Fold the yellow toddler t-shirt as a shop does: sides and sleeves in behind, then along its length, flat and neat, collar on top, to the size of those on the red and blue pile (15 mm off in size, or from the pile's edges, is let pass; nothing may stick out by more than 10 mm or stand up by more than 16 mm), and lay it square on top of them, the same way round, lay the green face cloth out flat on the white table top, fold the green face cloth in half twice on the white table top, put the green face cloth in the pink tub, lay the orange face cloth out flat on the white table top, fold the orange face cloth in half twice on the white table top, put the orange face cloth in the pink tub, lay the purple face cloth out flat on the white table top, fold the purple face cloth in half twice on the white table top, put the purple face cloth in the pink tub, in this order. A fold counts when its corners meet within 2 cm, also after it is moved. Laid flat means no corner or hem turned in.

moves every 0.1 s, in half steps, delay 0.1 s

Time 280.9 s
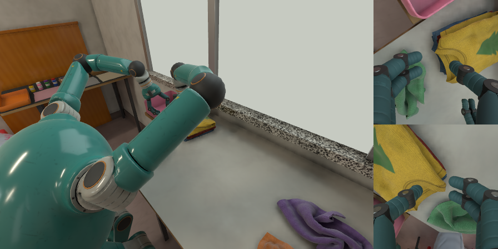C534 R492619436507600506483507402037t500473646i512526646m488526646e510550362 L461617462535594502593465509038t500528645i512473647m488473647e370558483

R493494454507520497500 L526502522499530506500t500502500i500498500m500497500
R493496454506522499500 L526502522497532504500t500502500m500498500
R493496454507522497500t500499500m500501500e518500459 L524504521497532504500t500502500i500498500m500498500
R493496454507522497500e518504461 L525502519498532502500
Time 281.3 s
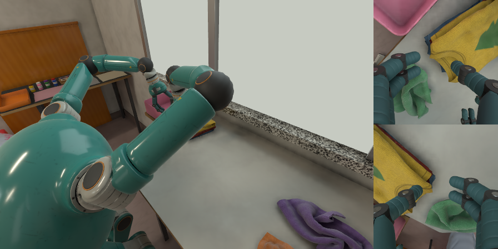C534 R491618426510599510468513406037t500473646i512527646m488526646e513546352 L466617467530595492594469488043t500530645i512470647m488470647e375560484

R495496454505522497500e516504462 L526504515498532498500t500502500i500498500m500498500
R494496456505520497500e517512467 L528506514499532496500
R494498460505518497500e516512469 L532506513497532493500t500502500m500498500
R496498460506518499500e511506467 L537508507497530493500i500499500
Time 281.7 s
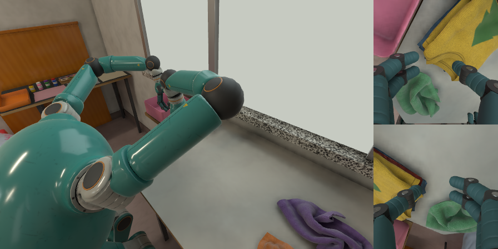C534 R490617416514598513454519413038t500472646i512527646m488527647e517548343 L471618470528595484588468466046t500532645i512469647m488469647e381563484

R497498463504518499500t500499500i500501500m500501500e506498469 L538510505498530491500i500498500
R496498467504516499500e509506475 L536512503498530491500t500501500m500499500
R496500471505514497500e512514480 L535512501497530493500t500501500m500499500
R497502473505512497500 L533514498497528493500
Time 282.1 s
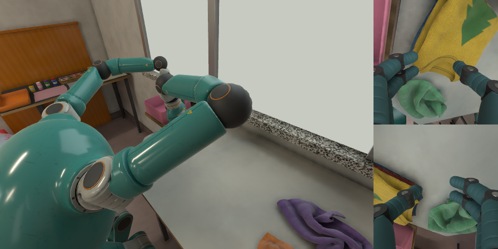C534 R489616408517597516444523421039t500471646i512527646m488528647e519549337 L479620472528593475576463448049t500533645i512467647m488468647e389567484

R497500475502510498500 L529516500497528493500t500502500i500499500m500498500
R499498485500506500500 L524514501497526493500
R499500496500502500500 L520516500499524494500i500498500
L515518499499524494500i500499500
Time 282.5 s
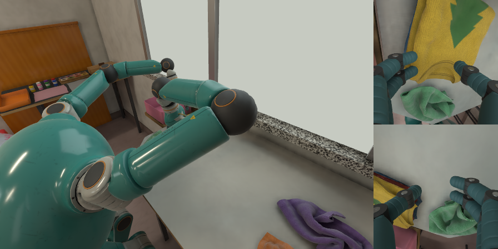C534 R488616403520597517438526426040t500471646i512528646m488528647e521550333 L486623471526591467562458434051t500535645i512467647m488466647e397572483

L511518498497522493500
L506520499499516496500
L502522500498512498500
L502528500
